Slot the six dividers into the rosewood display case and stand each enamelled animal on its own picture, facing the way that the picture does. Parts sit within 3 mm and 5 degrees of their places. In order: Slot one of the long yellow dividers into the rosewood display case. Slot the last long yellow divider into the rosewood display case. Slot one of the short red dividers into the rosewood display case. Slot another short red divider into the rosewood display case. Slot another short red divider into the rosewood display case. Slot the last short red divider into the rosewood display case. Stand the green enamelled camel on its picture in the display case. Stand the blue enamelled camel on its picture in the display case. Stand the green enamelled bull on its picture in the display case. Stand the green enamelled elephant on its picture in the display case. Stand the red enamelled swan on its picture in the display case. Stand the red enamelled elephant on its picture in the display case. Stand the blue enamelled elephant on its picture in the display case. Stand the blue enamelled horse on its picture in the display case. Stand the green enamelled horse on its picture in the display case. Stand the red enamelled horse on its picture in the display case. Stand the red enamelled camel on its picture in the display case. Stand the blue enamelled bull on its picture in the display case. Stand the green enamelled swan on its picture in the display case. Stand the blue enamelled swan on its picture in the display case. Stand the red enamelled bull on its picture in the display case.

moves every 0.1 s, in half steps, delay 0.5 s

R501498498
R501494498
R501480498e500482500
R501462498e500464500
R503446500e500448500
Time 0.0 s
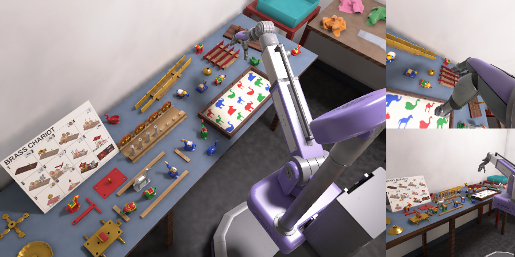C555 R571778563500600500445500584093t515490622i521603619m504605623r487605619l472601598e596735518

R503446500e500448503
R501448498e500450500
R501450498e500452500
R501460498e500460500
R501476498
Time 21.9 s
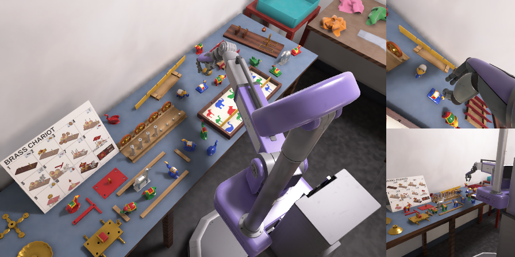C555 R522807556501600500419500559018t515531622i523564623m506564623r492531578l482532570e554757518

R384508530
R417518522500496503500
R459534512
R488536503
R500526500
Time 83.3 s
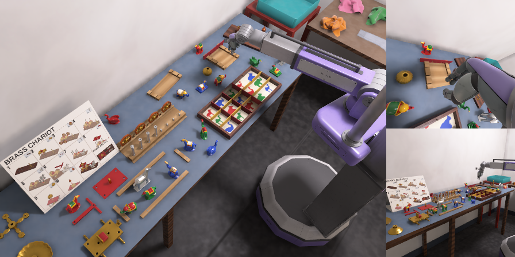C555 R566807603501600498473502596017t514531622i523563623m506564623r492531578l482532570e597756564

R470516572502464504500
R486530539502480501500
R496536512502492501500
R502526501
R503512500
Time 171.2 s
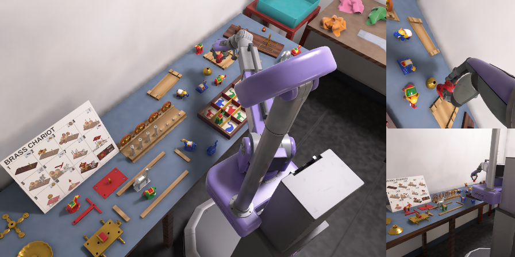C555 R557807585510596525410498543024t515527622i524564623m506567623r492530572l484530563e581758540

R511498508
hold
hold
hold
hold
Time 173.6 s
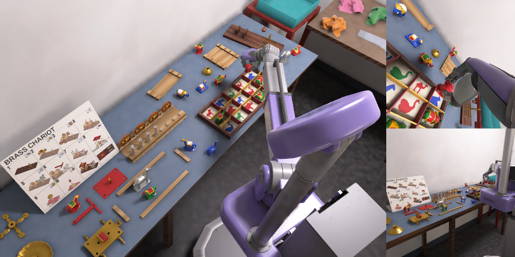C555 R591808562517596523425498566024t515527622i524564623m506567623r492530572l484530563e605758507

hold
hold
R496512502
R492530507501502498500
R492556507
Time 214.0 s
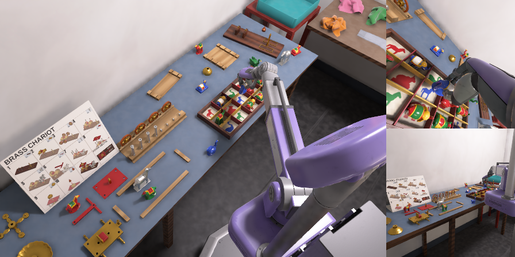C555 R583815540512599512429500570018t514530622i524563623m506563622r492530573l484530563e600763492

R500566500
R500574500
R501566498
R501548498
R501534498
R501518498
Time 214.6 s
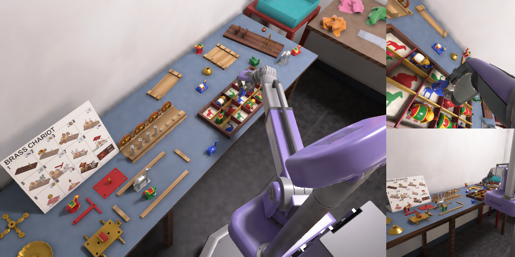C555 R582822540512599512429500571018t514530622i524563623m506563622r492530573l484530563e600767491

R500508497
hold
hold
hold
R501500498t501509497i499496499m500496498r500500499l500500501
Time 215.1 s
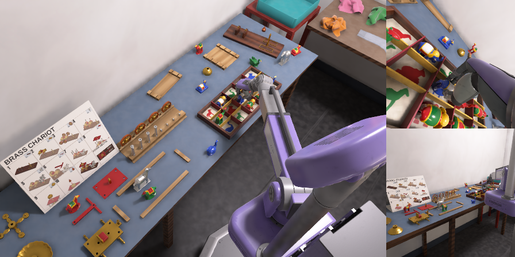C555 R583836540512599512429500571018t514530622i524563623m506563622r492530573l484530563e600781492

R501500498499502502500t501500500i499500500m500500499r500500499l501500500
Rt500499500i500501500m500501500r499500500l501500500
R500500500500500500500r499500500l501500500
R501500498t500499500m500501500r500500499l500500501
Rt500499500i500501500r501500500l500500501
Rt500495500i500504500m500504500
R501498498t500496500i500504500
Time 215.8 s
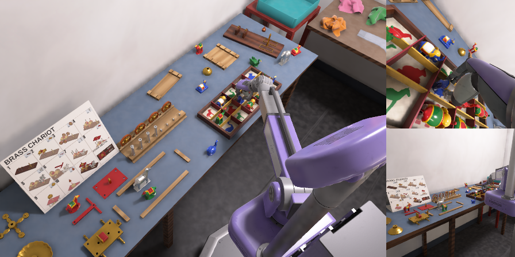C555 R582836540511599512430500571021t514528622i523564623m506565622r491530573l484530563e600781492

Rt500498500i500503500l500501501
Rt501501500i500502500r499501502l500501502
Rr499501503l499500503
R501490498l499500503
R501476498r500501502
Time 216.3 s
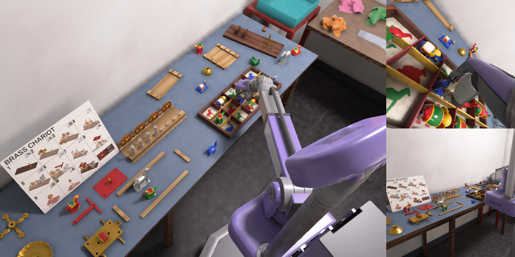C555 R583836540512599512430500571029t513524622i524568624m506568622r492530574l484529564e600781492

R501458498l500501502
R500442500l500502504
R500424500
R501410498l500501502
R487408481500488500500l500501501
R464414451498468499500l500501501
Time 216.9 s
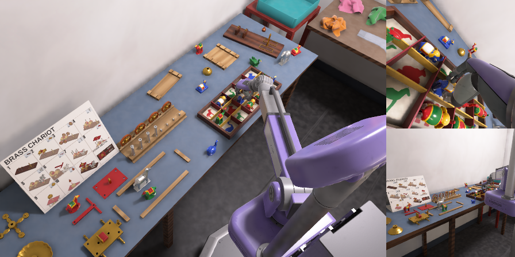C555 R583833539512599512430500571029t514525622i524570624m506569622r491531577l482530567e600778491

R439438421500450497500
R423468399500436497500
R414492388500428497500
R412500386498426499500
R409500384498424499500
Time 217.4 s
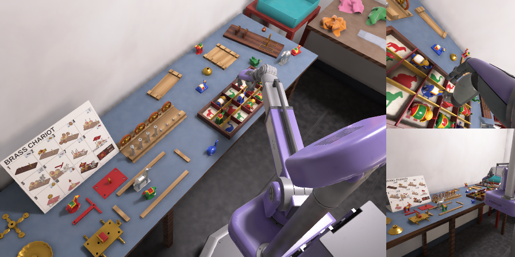C555 R581813537511599512426500567029t514525622i524570624m506569622r491532578l482532570e599760489

R410500385498424499500
R410500385500424497500
R410502385501424498500t501500500
R410500385500424500500
R412500386498424499500
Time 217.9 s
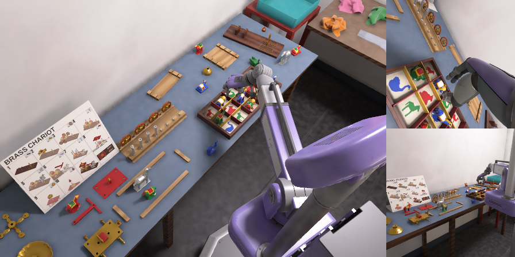C555 R561807512506598518401503517029t514525622i524570624m506569622r491532578l482532570e588756476

R412500386498426499500
R412502386500426500500
R412502386502424501500
R414500388502424501500
R410500385500424500500
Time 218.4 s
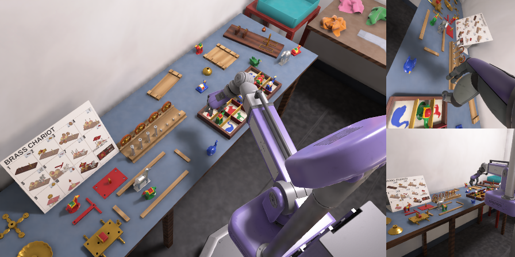C555 R538807483496598520412506453029t515525622i524570624m506569622r491532578l482532570e568755465

R412500389500426500500
R411502388502424501500
R411502388500424503500
R409500387500424503500
R411500388500426503500
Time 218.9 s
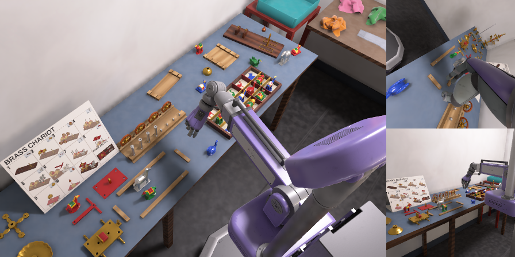C555 R517807457486598516453508412029t515525622i524570624m506569622r491532578l482532570e548755454

R416500392502428504500
R419500397502432507500
R430504409501440508500
R444510427501452508500
R462522450500466503500
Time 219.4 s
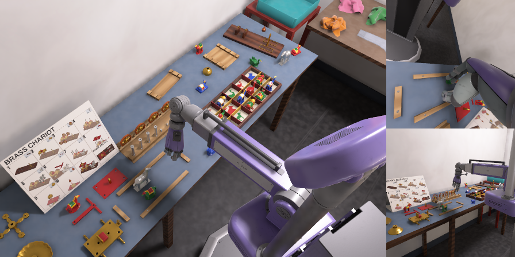C555 R492807426478597506522511403029t515525622i524570624m506569622r491532578l482532570e511755432

R480532476497482498500
R495532494496494495500
R500522500498500496500
R502512501
hold
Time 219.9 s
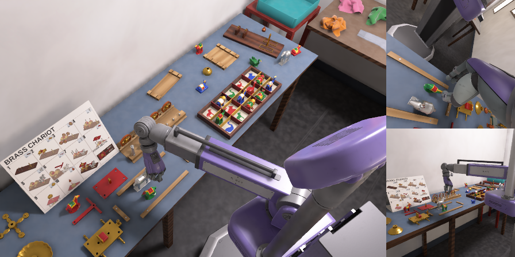C555 R474809403473596496567515427029t515525622i524570624m506569622r491532578l482532570e489756412

hold
hold
R502504501496504495500t500498500i500502500m500503501
R503514502494506491500t500497500i500503500m500504501
R502528504492510487500m500503500
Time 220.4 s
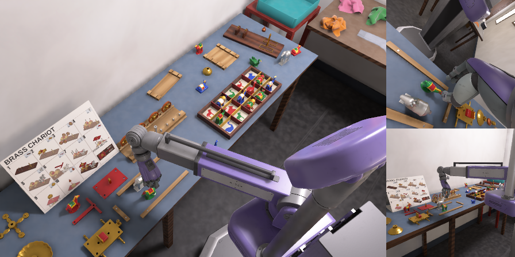C555 R473815402476597493570512430029t515525622i524570624m506569622r491532578l482532570e486761412

R502540504493510485500
R502548504494508488500
R502550504
R502548501
R502548501500500500500
R503544500
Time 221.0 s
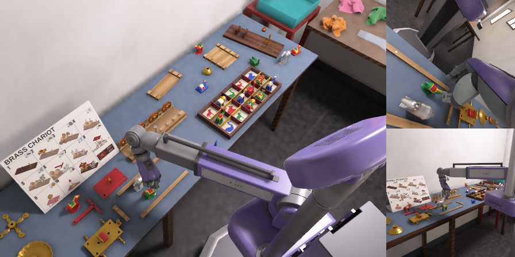C555 R473818402482598491568506427035t515523622i524572624m506573623r491532578l482532570e484765415

R503540500
R502524501
R502512501
hold
R503498500
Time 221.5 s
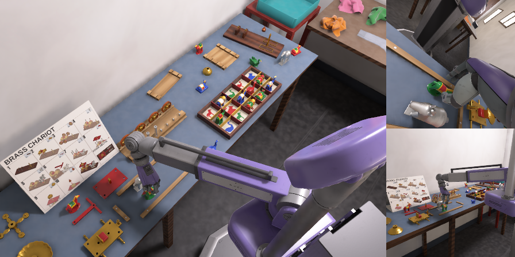C555 R473832402487598488566500425035t515522622i524573624m506573623r491532578l482532570e482779417

hold
hold
hold
R501502498t500505500i500492499m500497500
R502506497t500506500i500490499m500495500
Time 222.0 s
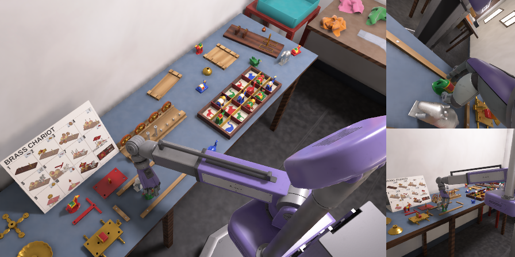C555 R473837402487598488566500425035t515522622i524573624m506573623r491532578l482532570e482782417

R502504497t500506500
Rt500505500i500496500m500495500
Rt500500499i500501500m500495500
Rm500495500
Rt500499500i500501500m500495500
Rm500495500
Rt501507499i500497500m500498499
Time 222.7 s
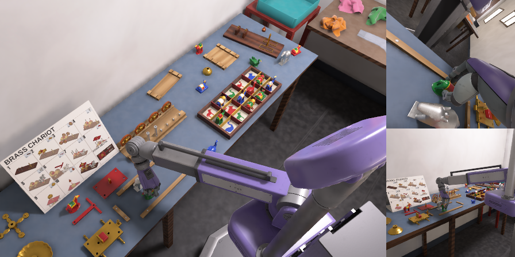C555 R473838402487598488566500424024t515527622i524564623m506568623r491532578l482532570e482783416

Rt502515496i499494499m500496498r500499496l501499497
Rt502517494i499492498m499495497l502499496
Rt501514495m499493497r500499496
Rt501515495i499491498m499491496r500499496l502500496
Rl502498498
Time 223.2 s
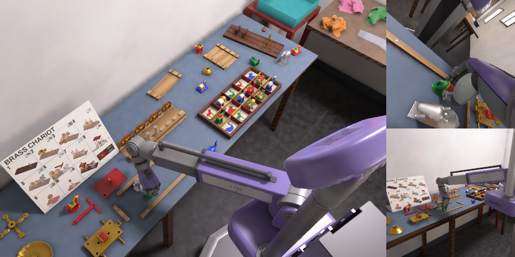C555 R473838402487598488566500425023t515526622i524565623m506562623r491532578l482532570e482782416

Rm500491497
Rl501499500
Rm500492497
hold
hold
